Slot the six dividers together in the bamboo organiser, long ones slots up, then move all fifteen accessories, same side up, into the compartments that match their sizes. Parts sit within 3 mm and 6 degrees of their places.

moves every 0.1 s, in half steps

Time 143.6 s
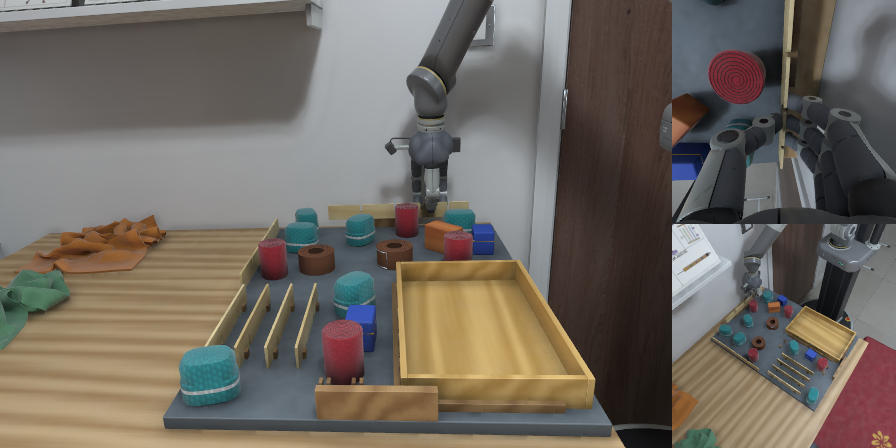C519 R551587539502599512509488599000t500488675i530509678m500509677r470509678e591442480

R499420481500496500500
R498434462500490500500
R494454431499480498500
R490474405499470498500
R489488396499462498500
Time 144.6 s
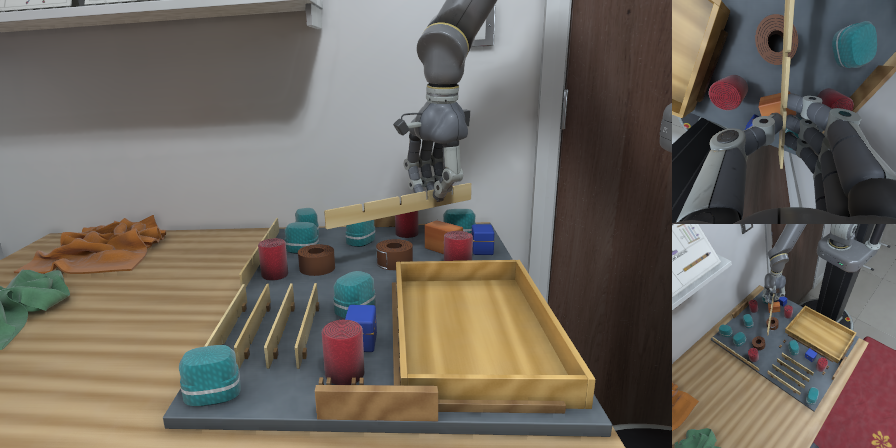C519 R546569496495599510454489588000t500488675i530509678m500509677r470509678e606424460

R493500405500454500500
R490500405499456498500
R491500402497456499500
R492500404497456499500
R492500401499458498500
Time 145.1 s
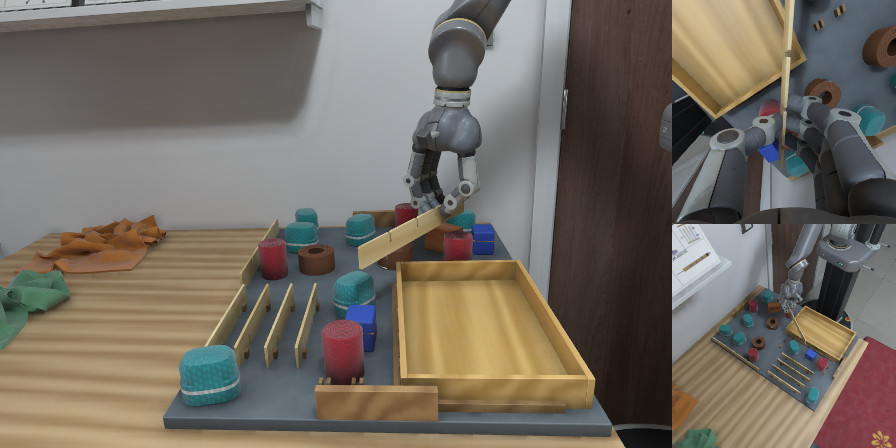C519 R543569469492599507421489560000t500488675i530509678m500509677r470509678e608422453

R490502398499458498500
R489510396497460499500
R490522400497466499500
R492538418498476501500
R495550443500484500500
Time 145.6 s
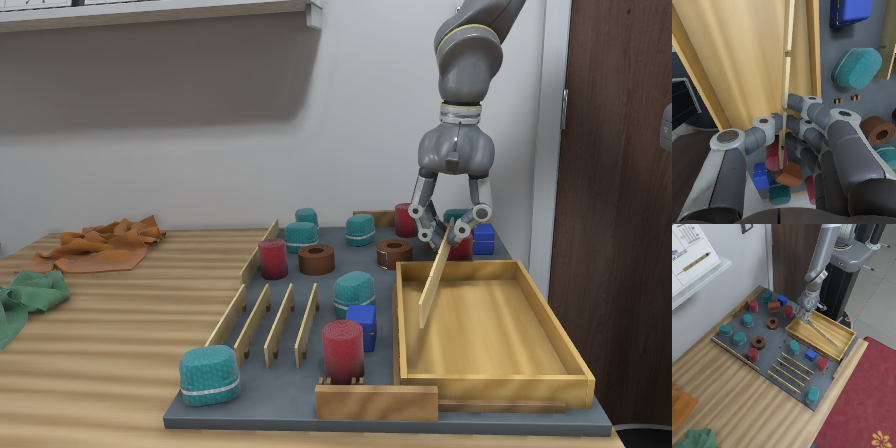C519 R541574442491600503405490530000t500488675i530509678m500509677r470509678e604425445

R497544471
R499530491498498501500
R502514499
hold
hold
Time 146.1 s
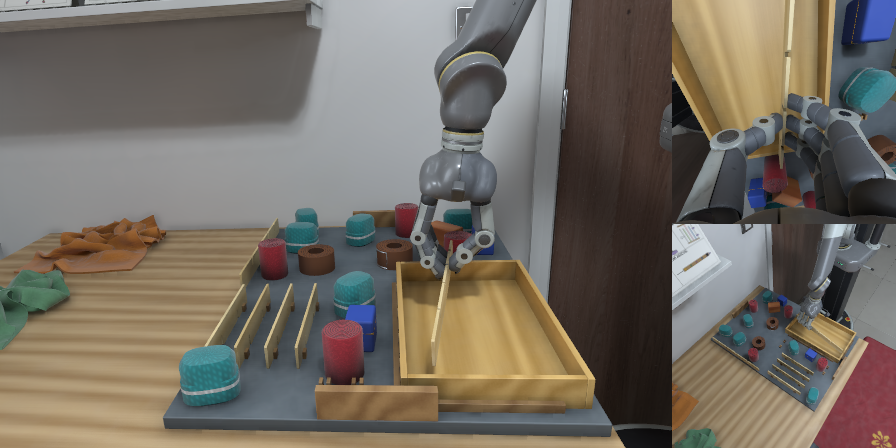C519 R540581438491600503404491526000t500488675i530509678m500509677r470509678e599429442

R501512502499500503500
R501526502500498507500
R500536500
R502540499
R501532502
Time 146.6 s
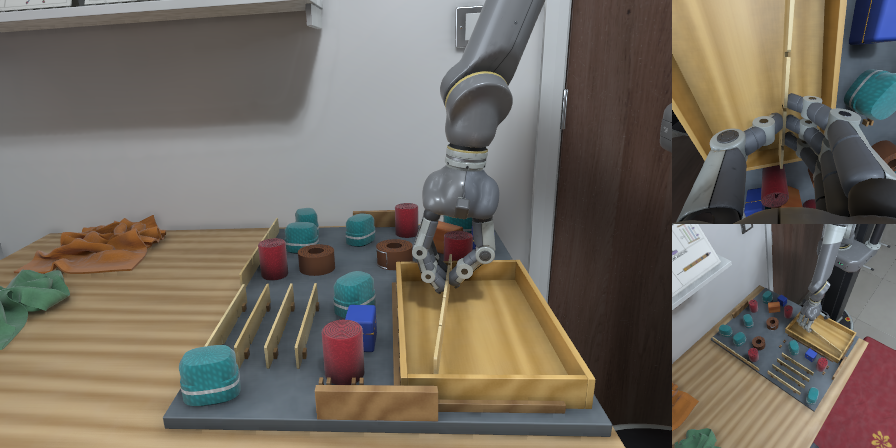C519 R540589438488599503404488526000t500488675i530509678m500509677r470509678e595433441

R500520500
R500508500
hold
hold
R498500501498498501500
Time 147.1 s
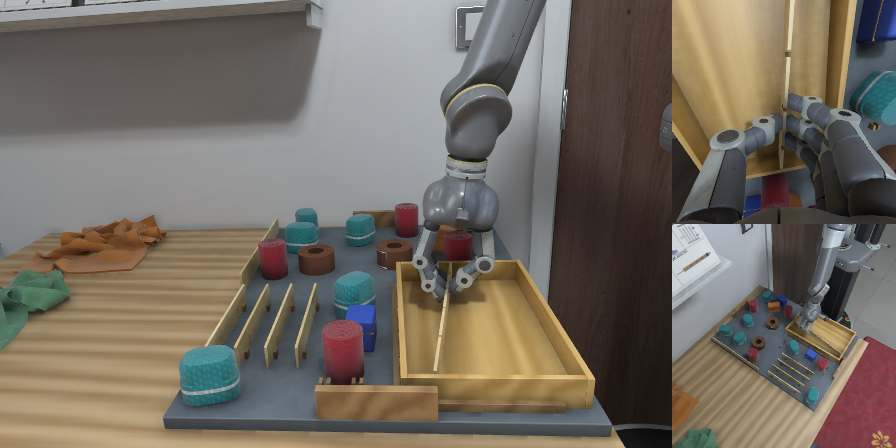C519 R540591438488599503404487526000t500488675i530509678m500509677r470509678e593434440

R494500502500494500500
R492498503500488500500
R489498502500484500500
R489500502500484500500
R489500502500486500500
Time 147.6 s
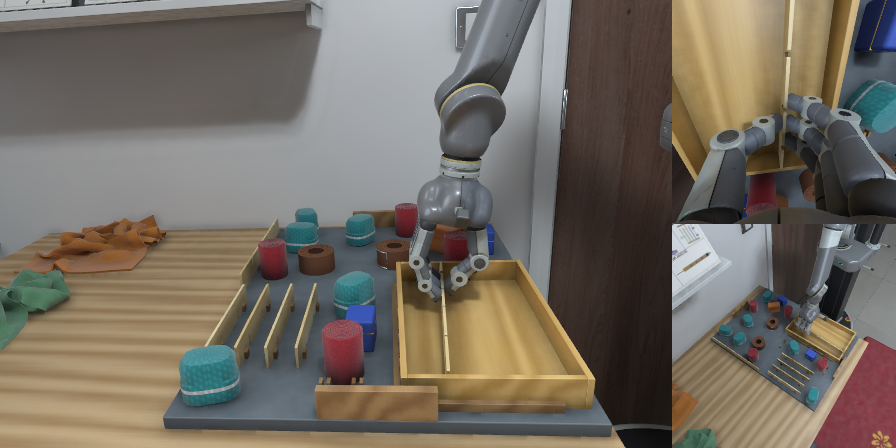C519 R538591439487599502402487515000t500488675i530509678m500509677r470509678e592435443

R493500500498490501500
R497500502498494501500
R498502501
R498506501
R500506500
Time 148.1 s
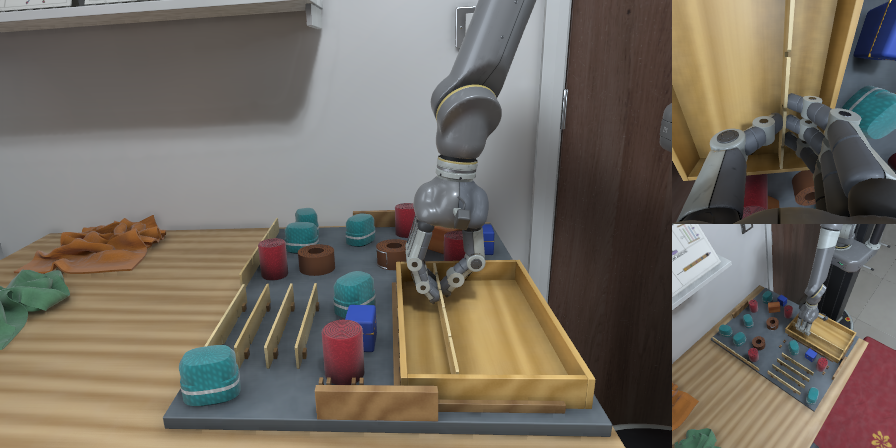C519 R537592439487599500401487509000t500488675i530509678m500509677r470509678e591436445

hold
hold
R500498500
R500494500
R500498500499500503500
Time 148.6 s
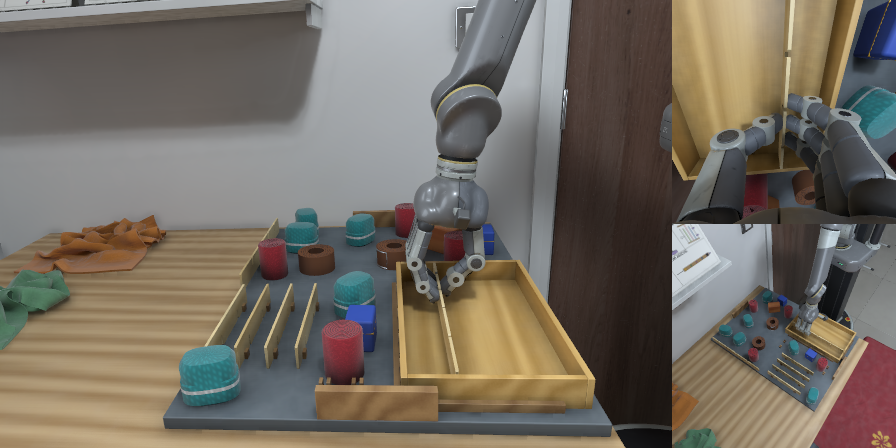C519 R537592439487599501401487510000t500488675i530509678m500509677r470509678e591436445

R500504500
R500506500
hold
hold
R501498502499500498500
R501494502
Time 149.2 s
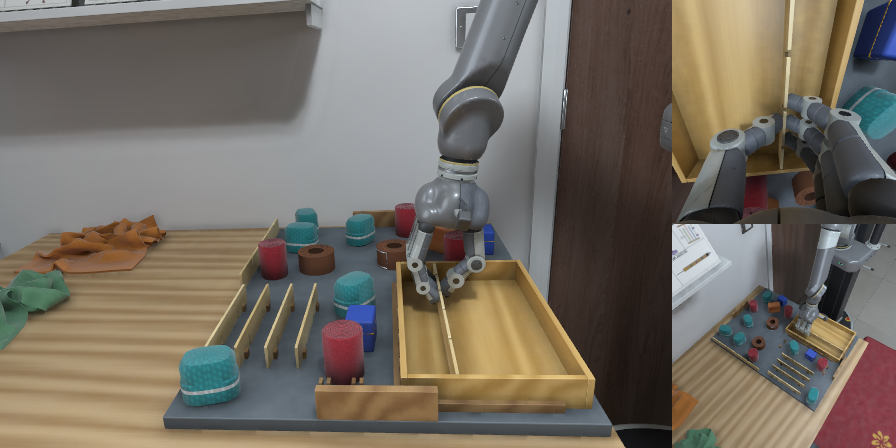C519 R537592439486599501401486509000t500488675i530509678m500509677r470509678e591436445

R500498500t500526485
R500504500
hold
R500502500
hold
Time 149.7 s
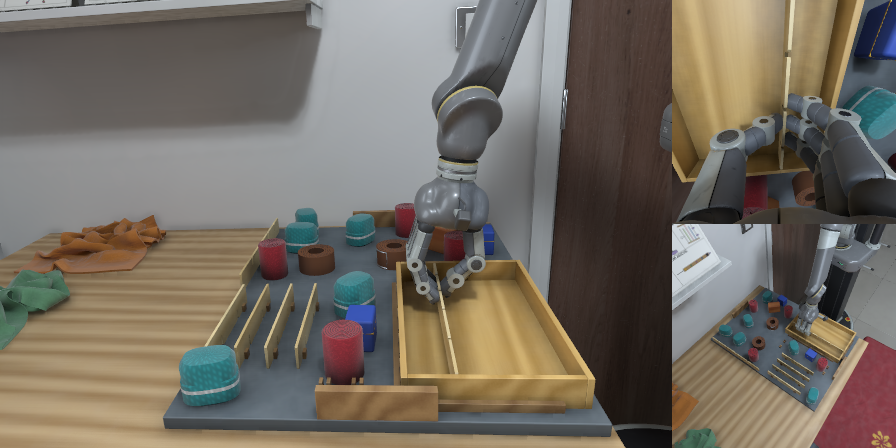C519 R537592439486599500401486509000t500488675i530509678m500509677r470509678e591436445

hold
R500496500
R500492500
R500494500500498500500
hold
R500498500
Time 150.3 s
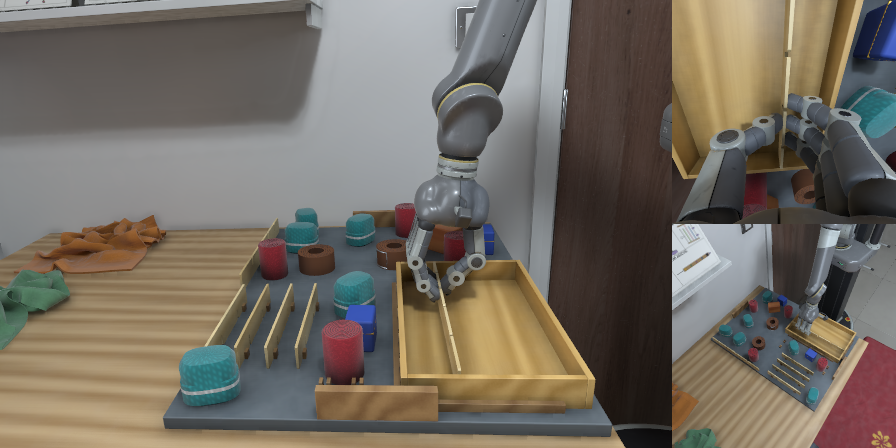C519 R537591439487599501401487509000t500488675i530509678m500509677r470509678e592435445

hold
R500502500
R500506500
R500506500
R500504500
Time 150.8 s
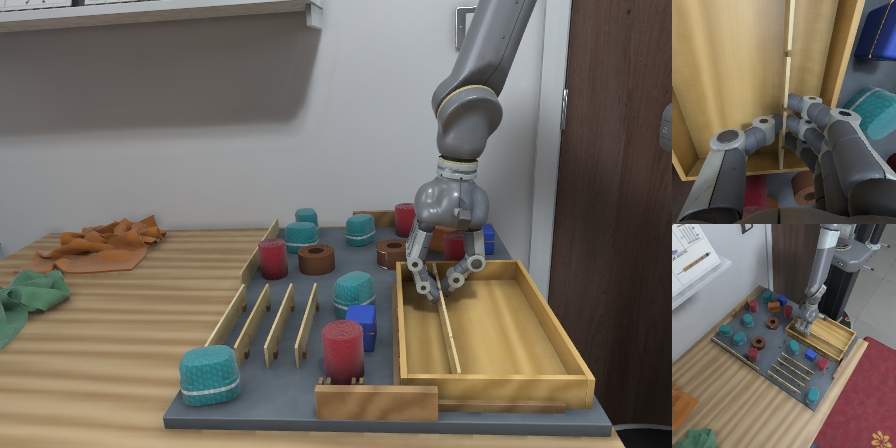C519 R537592439487599500401487509000t500488675i530509678m500509677r470509678e591436445

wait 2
Rt500520490i500488495m500489495r500488495
Rt500507497i500496498m500496498r500496498
Rt500499500i500501500m500501500r500501500
Rt500498500i500502500m500502500r500502500
Rt500497500i500503500m500503500r500503500
Rt500496500i500504500m500504500r500504500
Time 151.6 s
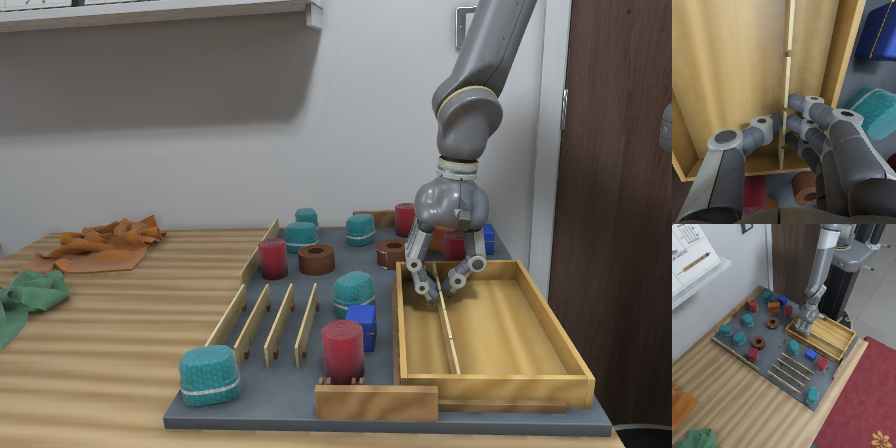C519 R537592439486599501401486509003t500486676i530512678m500512678r470512678e591436445

Rt500493500i500507500m500507500r500507500
Rm500505500
Rt500496500
hold
R500498500m500501500
R500484500
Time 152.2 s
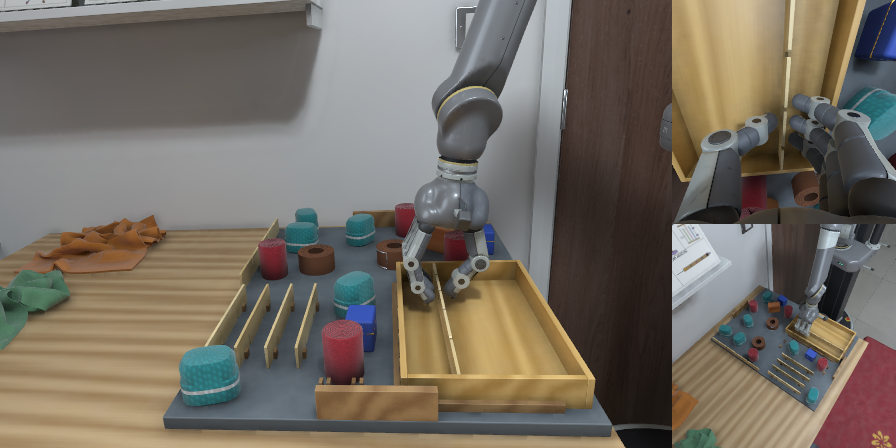C519 R537592439486599500401486509015t500479676i530519678m500518678r470518678e591436445

R499466503r500499500
R490444510t500503499i500498499m500499500r500498499
R476432519500500500500t500500501i500499500m500501500r500499500
R449438535499500503500t500503499i500498499m500499500r500498499
R424454552501500504500t500506498i500497499m500497499r500497499
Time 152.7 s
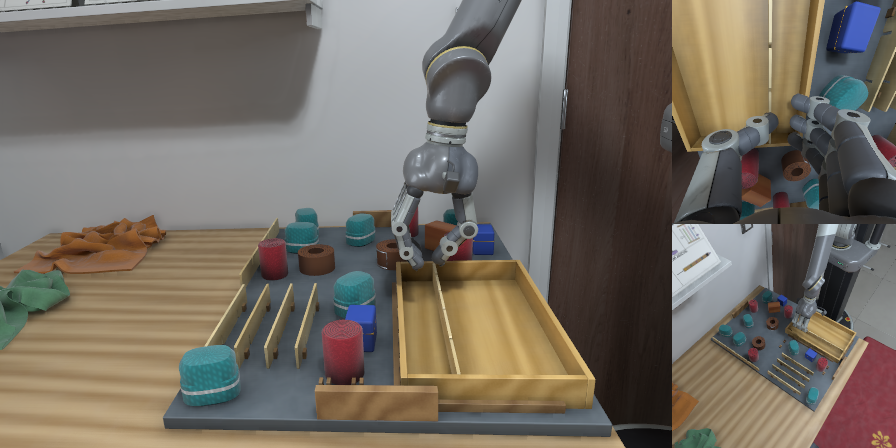C519 R531578443485599500402485509015t500480676i530518678m500518678r470517678e598429450

R409474562501500504500t500501500i500500501m500499500r500501500
R404488569501500504500t500499501i500501501r500501501
R401496571500502507500t500497501m500501501r500502501
R399500572500502510500
R401502571501500509500
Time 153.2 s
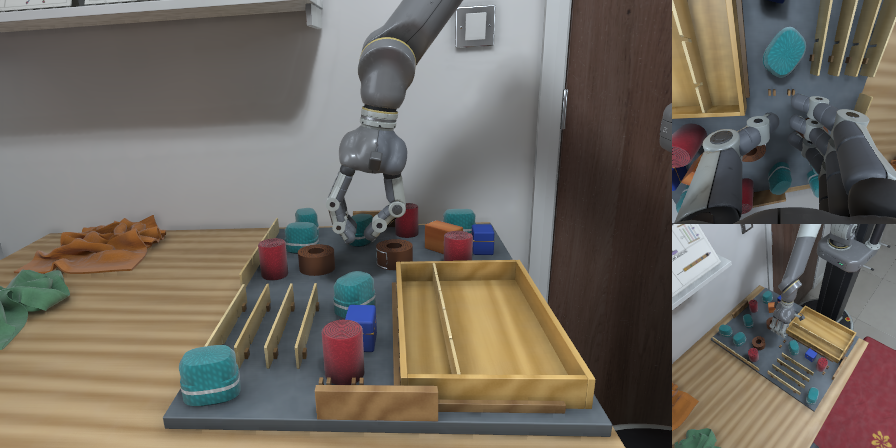C519 R507574460481598501402481509013t500481676i530517678m500517678r470517678e590438461

R401500571502500511500
R401500571501500512500
R401500571501500512500
R401500571501500509500
R401502568501500509500
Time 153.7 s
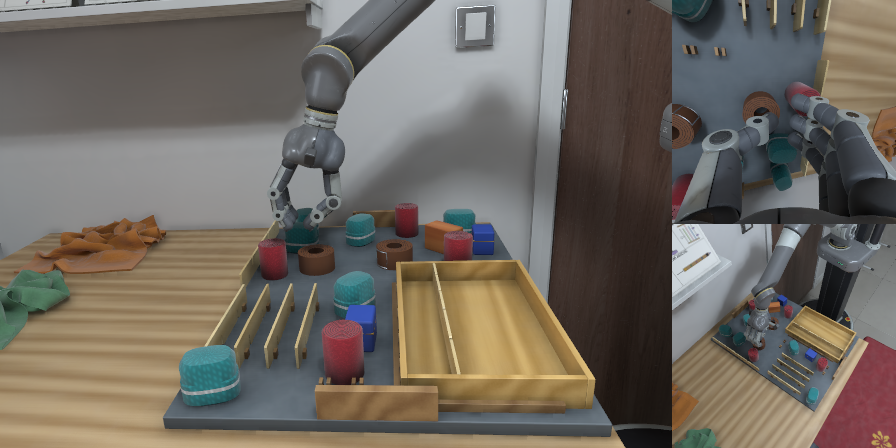C519 R476574482473596502404473509014t500480676i530518678m500518678r470517678e579455472

R409512562501502509500
R419522556501502509500
R434536545
R452550533
R471548518501500504500
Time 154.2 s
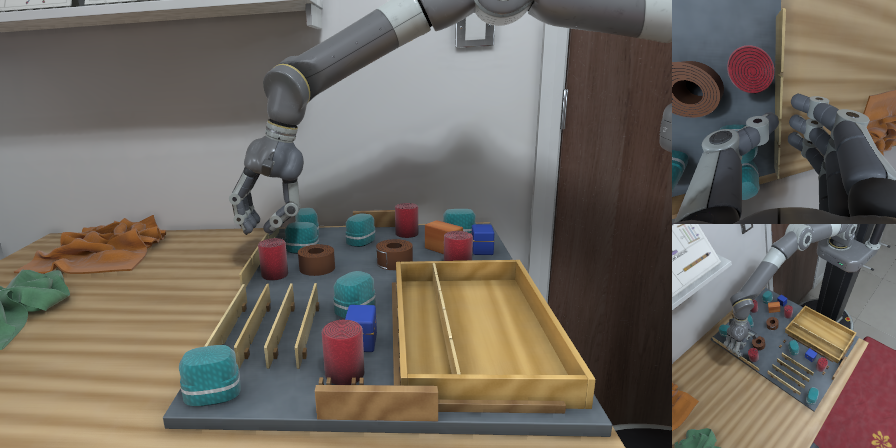C519 R456581497469595502405469510014t500480676i530518678m500518678r470517678e569483477

R487534506
R497518499
hold
R499502498
hold
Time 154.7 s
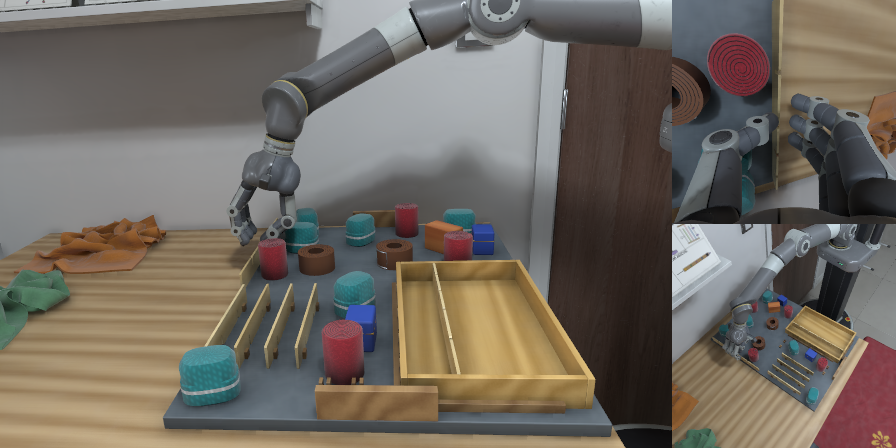C519 R454586498467595503406467510014t500480676i530518678m500518678r470517678e568488477

hold
R501506497
R501514497503498501500
R501522497
R499526498
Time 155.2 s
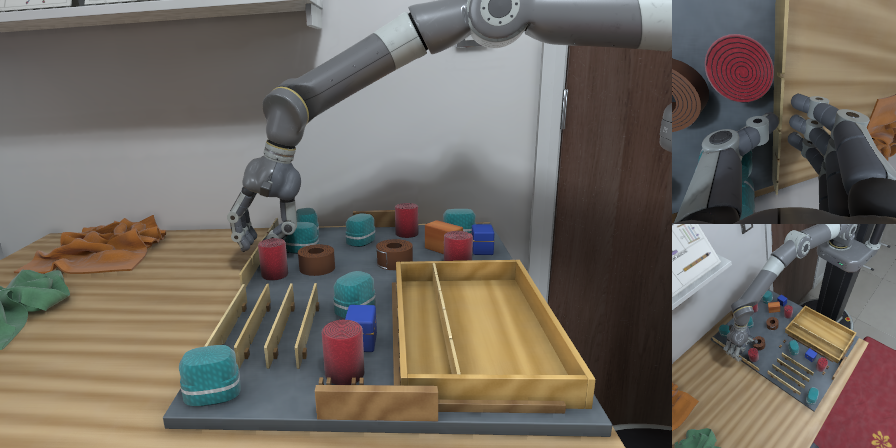C519 R455589497467594503406467508014t500480676i530518678m500518678r470517678e568489477

R500522500
R500516500t500501500i500498500m500498500r500498500
R500508500t500505500i500495500m500495500r500495500
Ri500495500m500495500r500495500
Ri500494500m500495500r500495500
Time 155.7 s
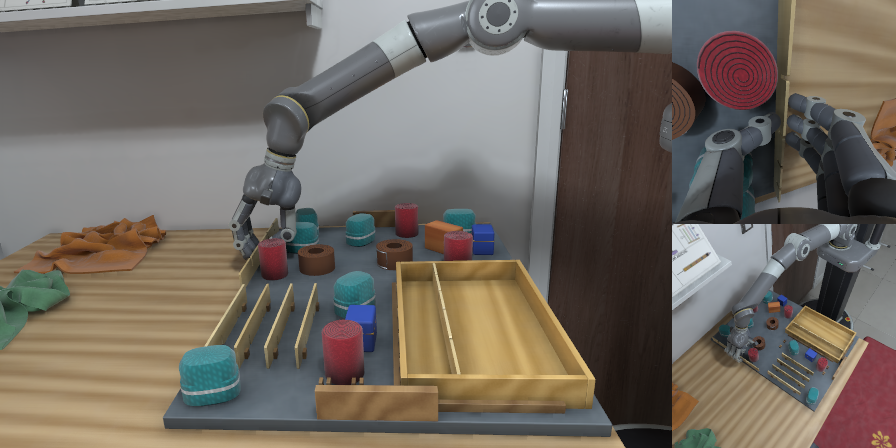C519 R454593497467594503406467508006t500484676i530513678m500514678r470513678e567492477

Rt500505500i500494500m500495500r500495500
Ri500494500m500495500r500495500
Rt500501499i500499499m500499499r500499499
Rt500512494i500494497m500494497r500494497
Rt500522488i500489494m500489494r500489494
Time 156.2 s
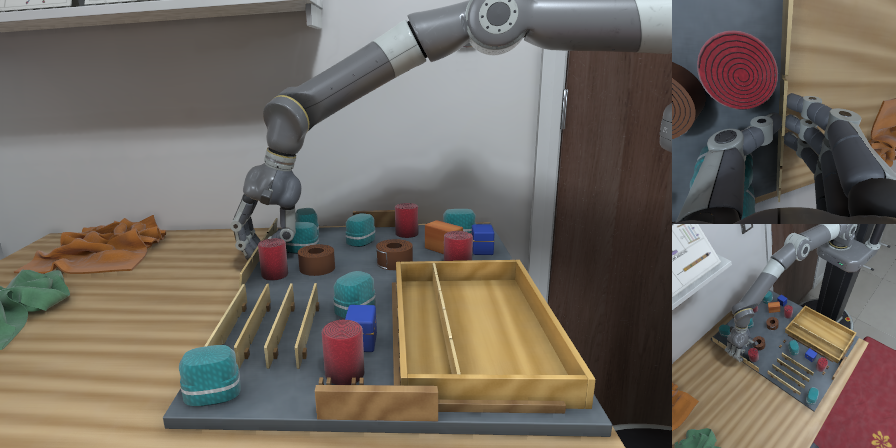C519 R454593497467594503406467508000t500486675i530509678m500510677r470510677e567492477

Rt500527485i500486494m500487494r500487494
Rr500487494
hold
Ri500487494
Rm500487495
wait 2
R500488500
R500470500
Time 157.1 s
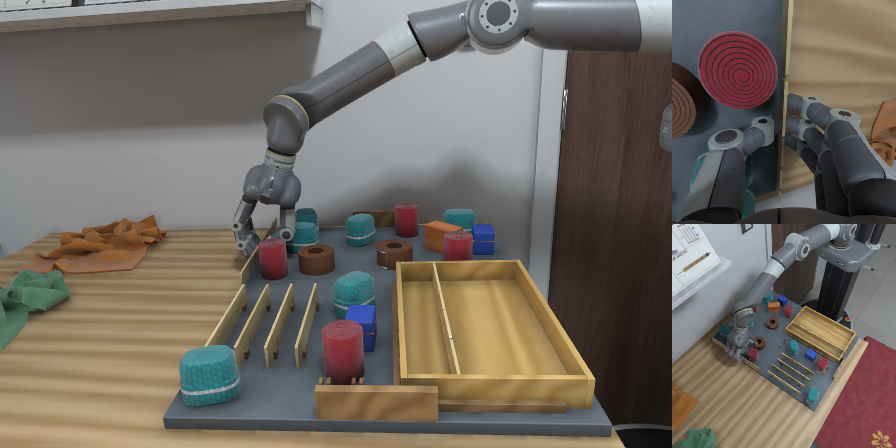C519 R454592497467594503406467508000t500488675i530509677m500509677r470509677e568492477

R503440498
R508416494
R525412480499502498500
R546426461
R565450443501502497500e538390481
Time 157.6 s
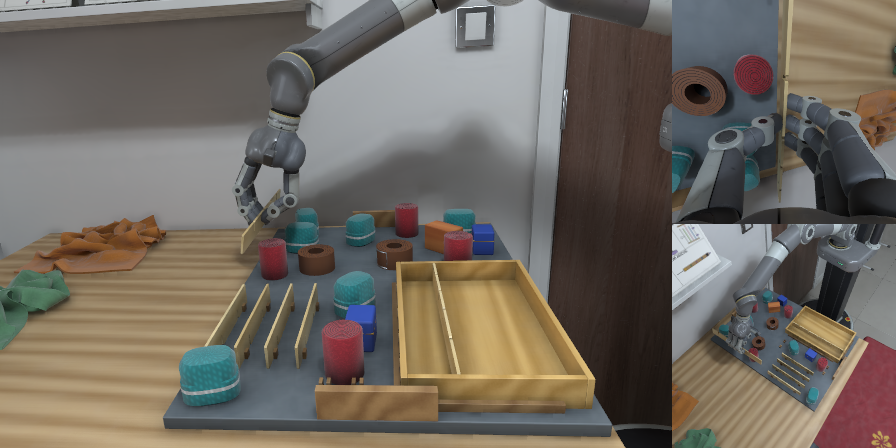C519 R460573493467594503406467509000t500488675i530509677m500509677r470509677e573469475

R579470431501502494500
R586486424498504494500
R592494419498506494500
R597498416500506493500
R599500415499504491500
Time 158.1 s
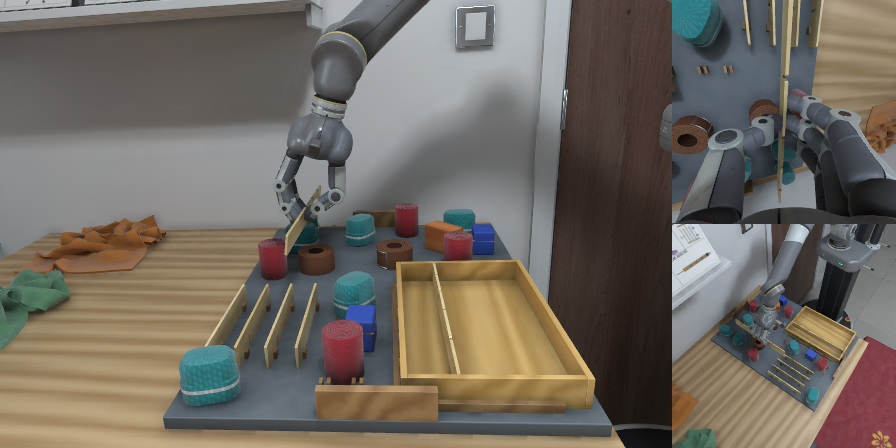C519 R481568474470595504406470513000t500488675i530509677m500509677r470509677e585444464

R598502413499504491500
R597500416499506491500
R596500414500506493500
R596500414500506493500
R596500414499506491500
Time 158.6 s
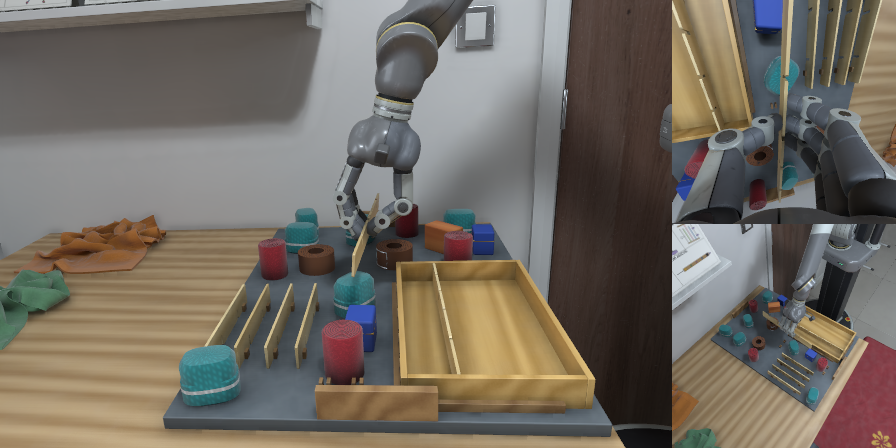C519 R511568447476597505405476519000t500488675i530509677m500509677r470509677e597430449

R597500416499506491500
R599500415500506493500
R596500414498506494500
R596506414498504494500
R594514418500504493500
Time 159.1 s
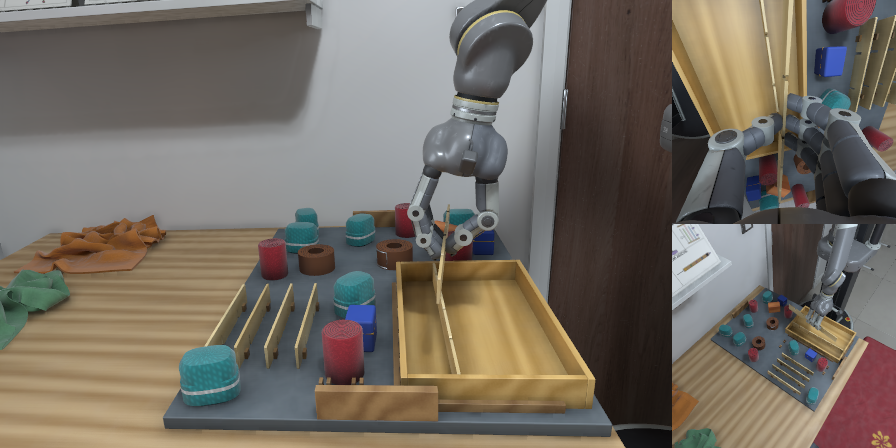C519 R536568425481598505405480524000t500488675i530509677m500509677r470509677e610422435

R582528429
R559544447499502496500
R536550468
R517542486
R507526495
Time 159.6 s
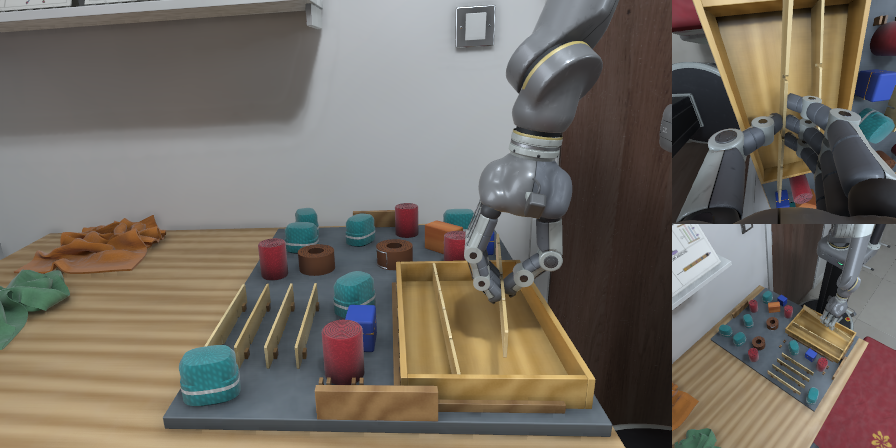C519 R553579410485599505405484526000t500488675i530509677m500509677r470509677e610425423

R502510499
hold
hold
R501512502
R499526503500502500500
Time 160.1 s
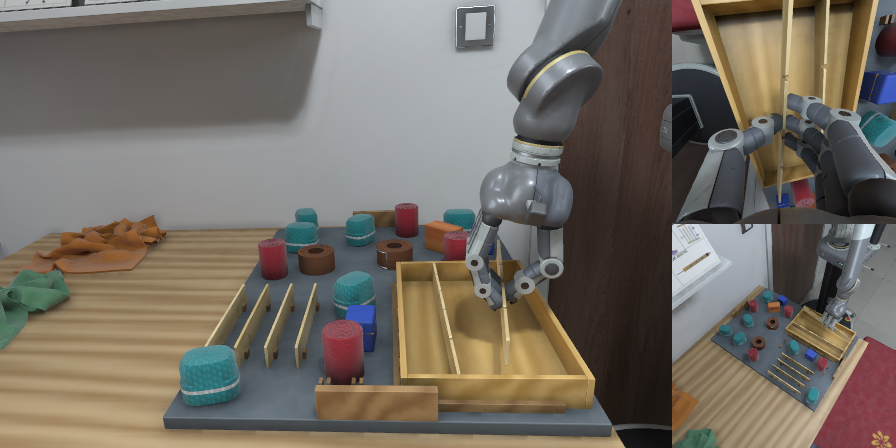C519 R554582410485599505405484526000t500488675i530509677m500509677r470509677e609427423

R498538501
R500542500
R500534500
R500520500
R501508502
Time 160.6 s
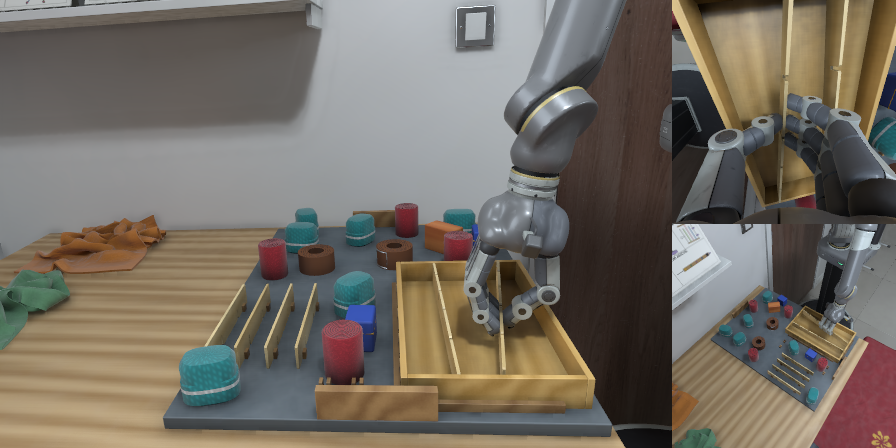C519 R553591410485599505405484527000t500488675i530509677m500509677r470509677e603433418

R501502502
hold
hold
R502500499502496499500
R502500499502492499500
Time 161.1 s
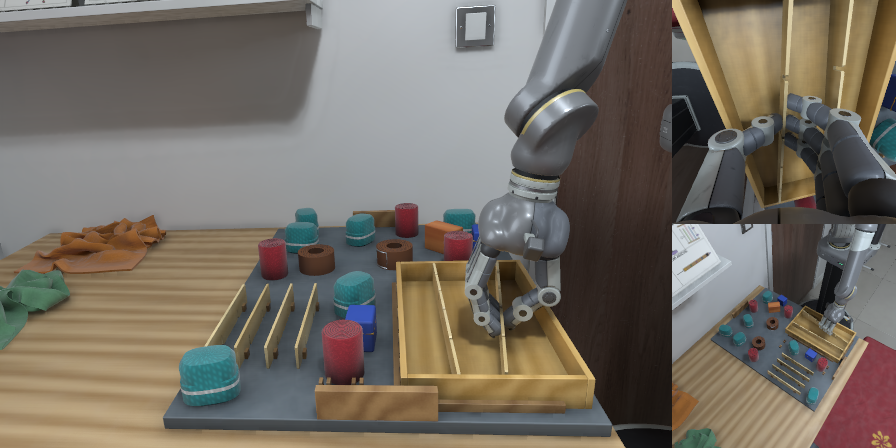C519 R553592410485599505405484526000t500488675i530509677m500509677r470509677e603433418

R504500499500488500500
R506500501500484500500
R504500499500484500500
R503500498500486500500
R503500501502490499500
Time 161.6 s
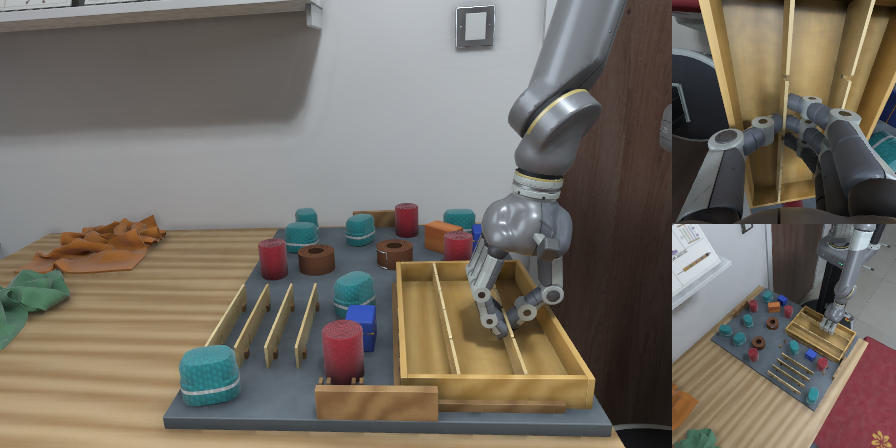C519 R555592410484599503402484512000t500488675i530509677m500509677r470509677e602433420

R503500501502494499500
R502504499
R500508500
hold
hold
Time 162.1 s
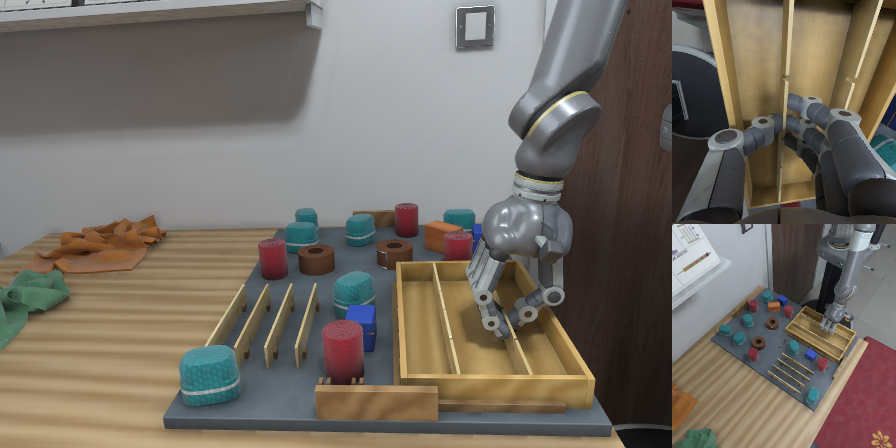C519 R555592410485599503402484510000t500488674i530509677m500509677r470509677e602433420

R500498500
R500496500501498502500
R500500500
R500504500
R500504500
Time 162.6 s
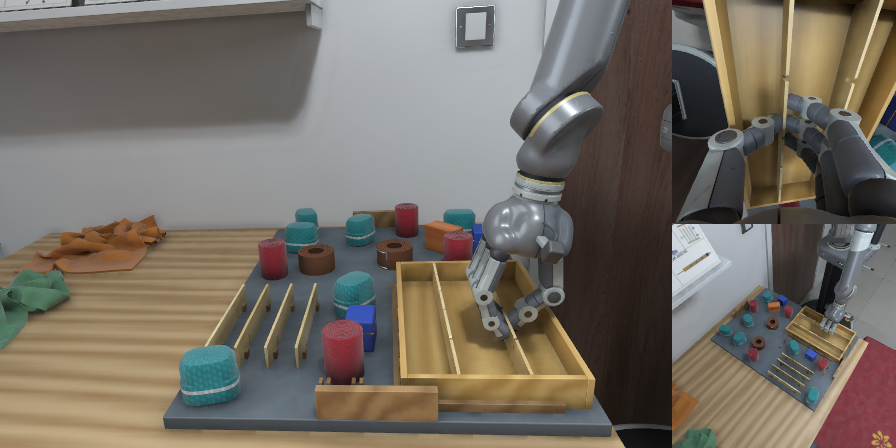C519 R555592410484599504402484509000t500488674i530509677m500509677r470509677e602433419

hold
R500502500502500499500
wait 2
Rt500519491i500490496m500490496r500491497
Rt500507497i500496499m500497499r500497499
Rt500499500i500501500m500501500r500501500
Rt500498500i500502500m500502500r500502500
Rt500497500i500503500m500503500r500503500
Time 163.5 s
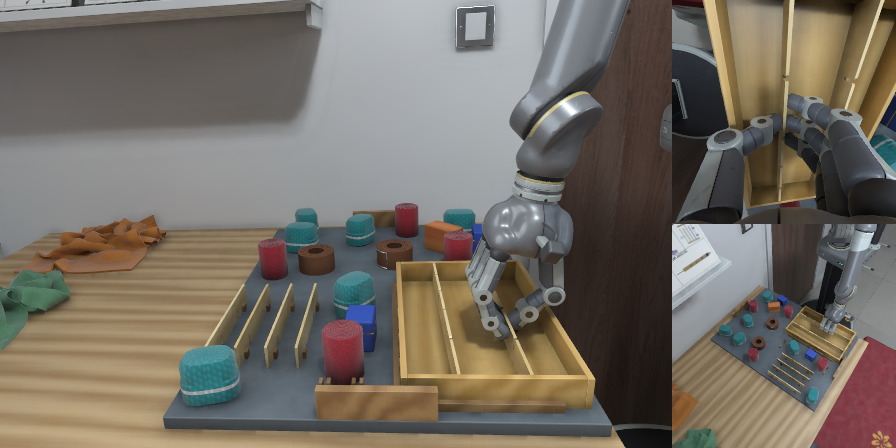C519 R555592410484599504402484509002t500486675i530510678m500511678r470511678e602433419

Rt500496500i500504500m500504500r500504500
Rt500494500i500507500m500507500r500506500
hold
Rt500497501
Rr500502501
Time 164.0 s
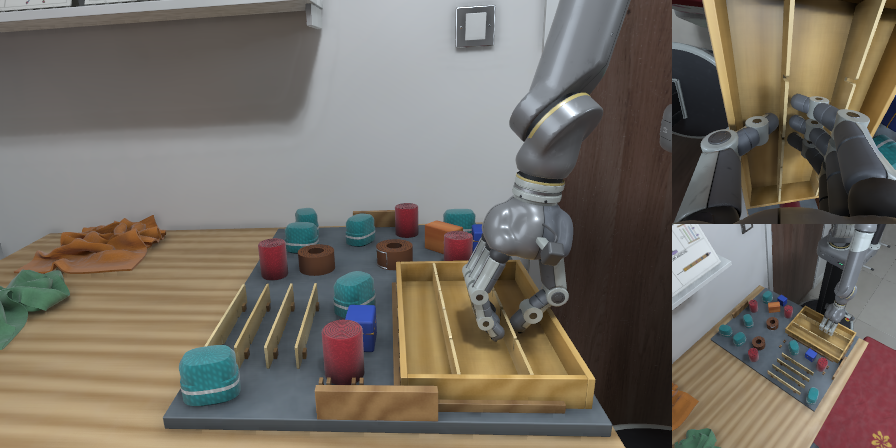C519 R555593410485599504402484509014t500480675i530517678m500517678r470517678e602433419

R500498500
R500484500
R498468501i500501500m500501500r500499500
R487448502i500500501m500499500
R471436503
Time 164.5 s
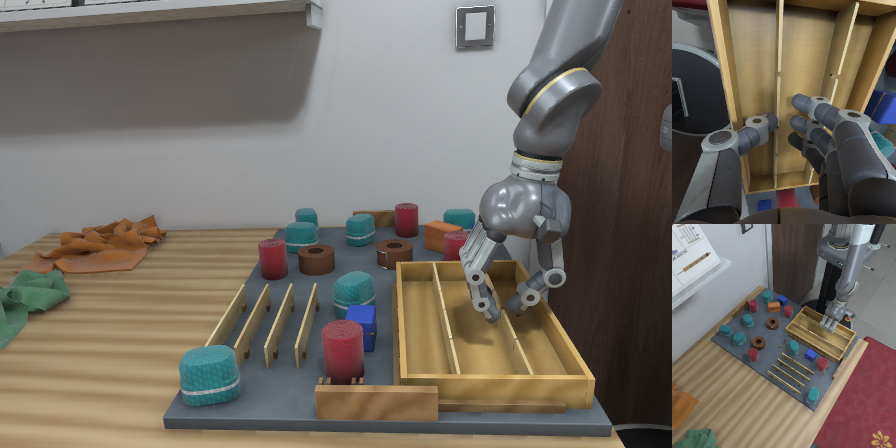C519 R554586410484599504402484509016t500480676i530518678m500518678r470518678e606429422

R441440506i500499500
R411452508499500498500
R390472510
R383488510498500497500e441536534
R381496511
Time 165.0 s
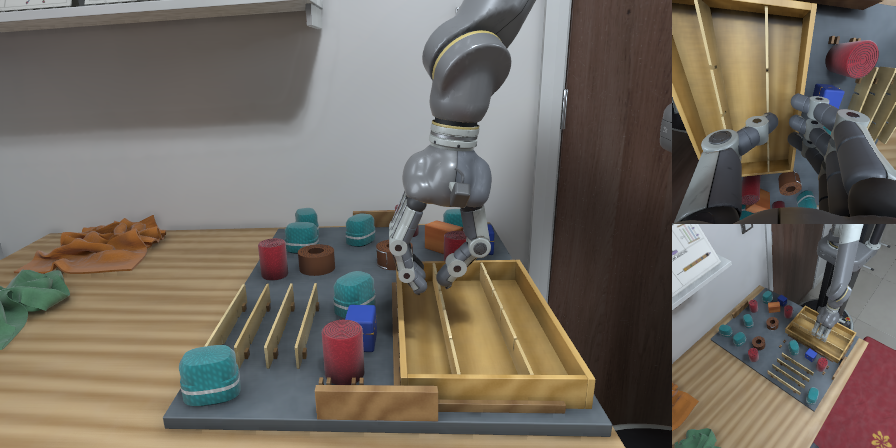C519 R529575412486599503401486509014t500480676i530517678m500517678r470517678e599431433

R380500512
R381500511497500499500
R382502509
R384512512498500501500
R396522511498500501500
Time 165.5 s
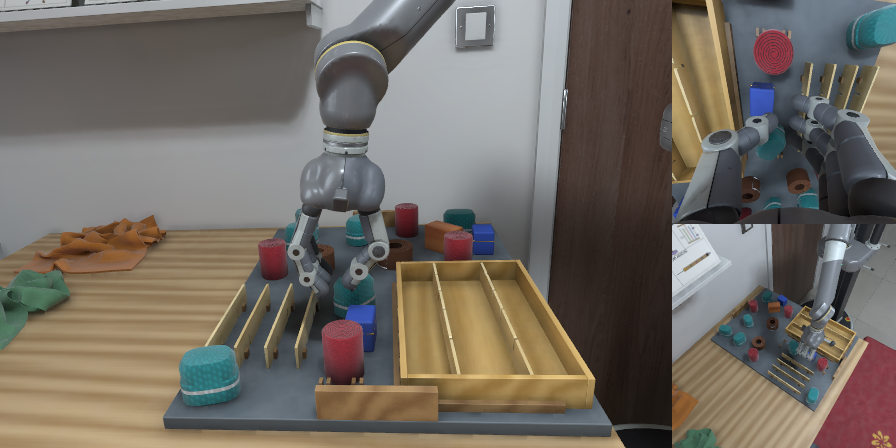C519 R493576416488599502401488509014t500480676i530517678m500517678r470517678e581449437

R422536507498500501500
R447546505
R474542501
R490530500
R500514500
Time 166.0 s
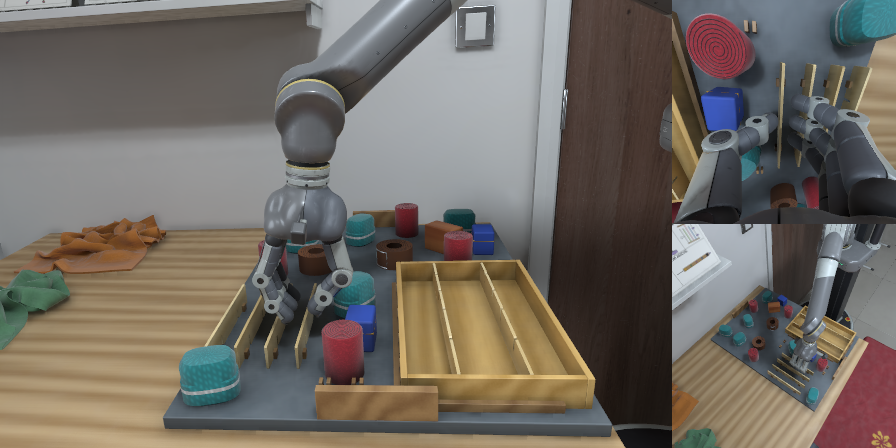C519 R483586417488599501401488509014t500480676i530517678m500517678r470517678e573465437

hold
hold
hold
R498508501
R498516501
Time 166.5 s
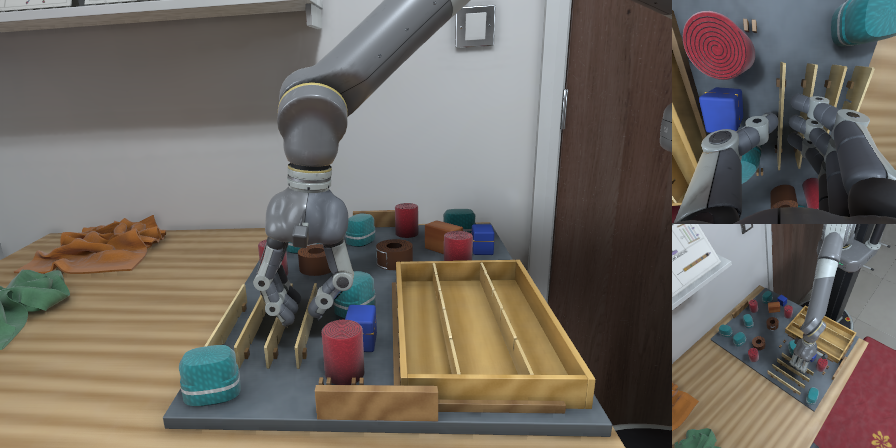C519 R483587417488599501401488509014t500480676i530517678m500517678r470517678e572465437

R498524501
R500526500
R503522501
R501512502t500504500i500496500m500497500r500495500
R500504500t500505500m500496501
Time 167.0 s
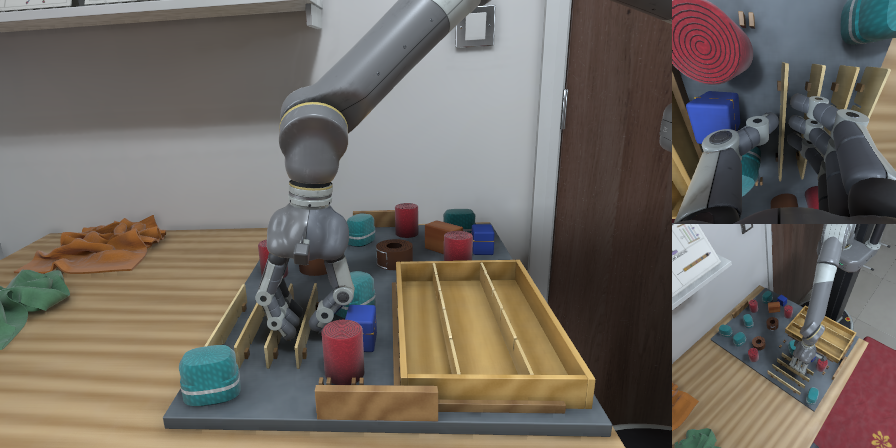C519 R483593417488599501401488509012t500481676i530516678m500516678r470515678e571469436

Ri500496500r500494500
R500500500t500505500i500495500m500496500r500494500
Rt500505500m500494500r500494500
Rt500505500i500495500m500494500
Rt500499500i500495500m500495500r500499499
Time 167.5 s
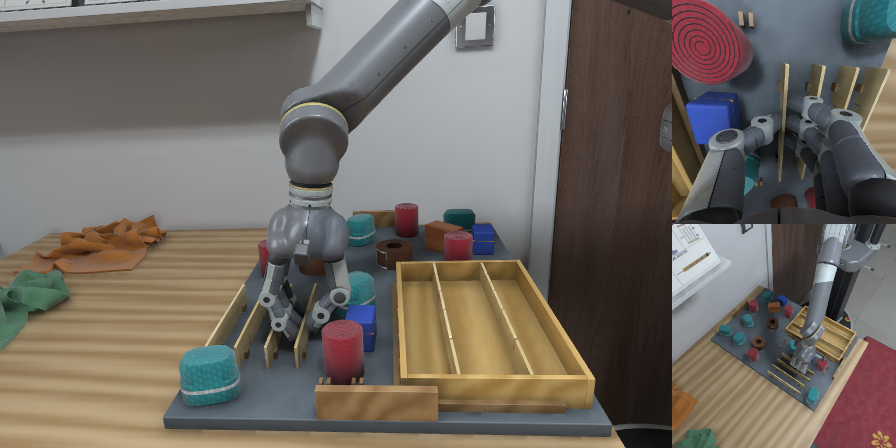C519 R483593417487599501401487509001t500486677i530510678m500510679r470510679e571469436

Rt500510496i500495498m500496498r500493497
Rt500521489i500491495m500491495r500488494
Rt500530483i500488493m500487493r500484493
Rt500528484i500487494
Rm500487494r500484493
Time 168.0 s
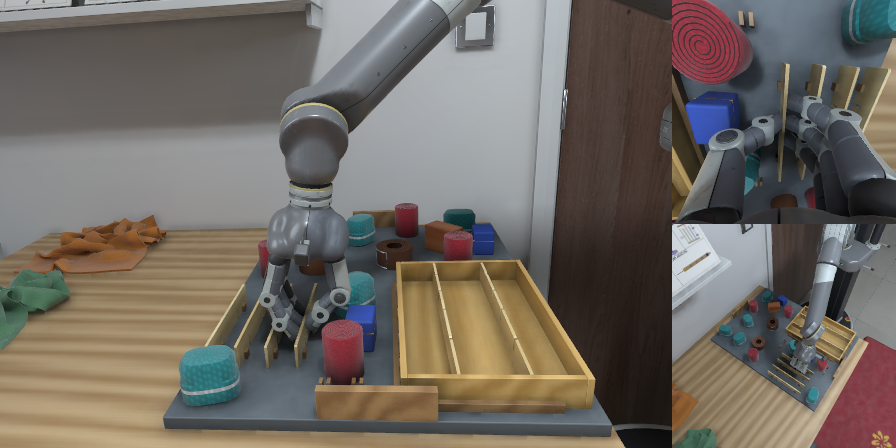C519 R483593417488599501401487509000t500488675i530509677m500509678r470508678e571469436

Rt500527485
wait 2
R500484500
R500466500
R504442502499502498500
R513426505499508498500
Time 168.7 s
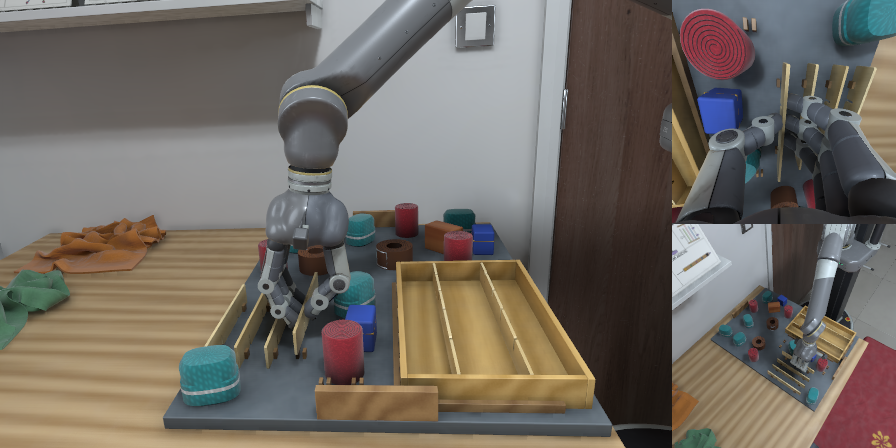C519 R483588417488599501401487509000t500488675i530509677m500509678r470508678e573464437

R534424511500522500500
R558438514500536500500
R573458518500550500500
R578476522502560499500
R577488520502566499500
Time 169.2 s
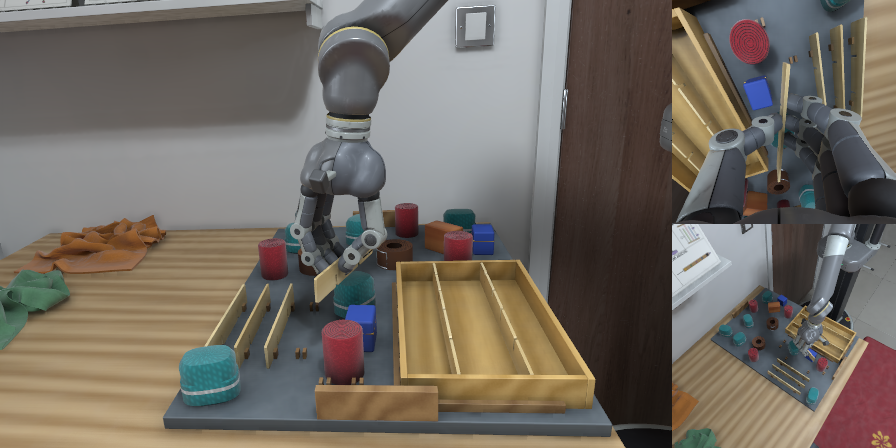C519 R499571422488599505412487546000t500488675i530509677m500509678r470508678e586444434

R574494519501568497500
R572498520501568497500
R572500520502568499500
R574502519502568499500
R575502521502568499500
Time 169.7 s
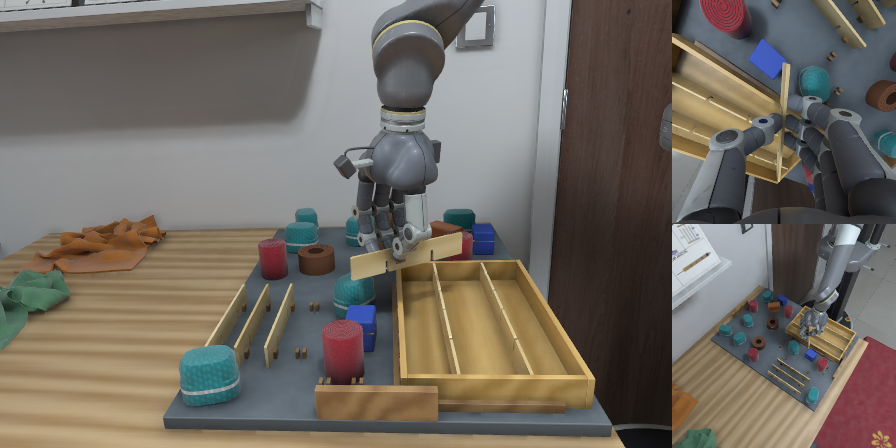C519 R520570427494599511460487591000t500488675i530509677m500509678r470508678e596435427

R576510523502564499500
R578518522501558497500
R566532518501544497500e507496493
R546542514502528499500e494508495
R525540507502514499500
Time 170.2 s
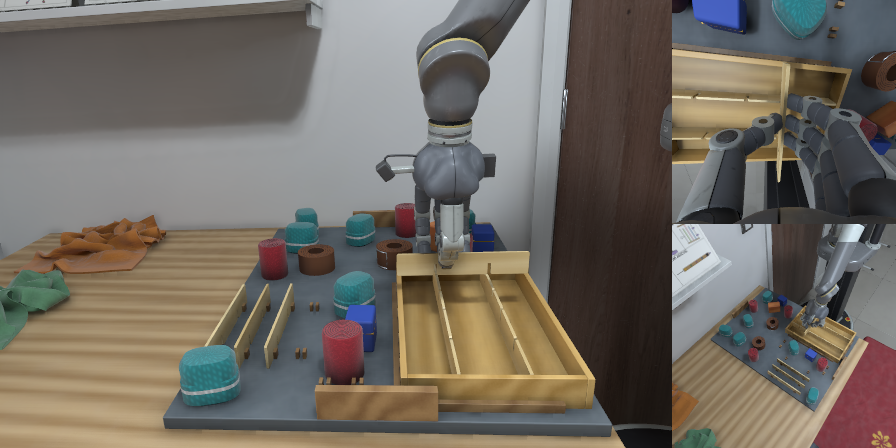C519 R539577432501599513506487599000t500488675i530509677m500509678r470508678e601432423

R508528502
R503514501499502498500
hold
hold
hold
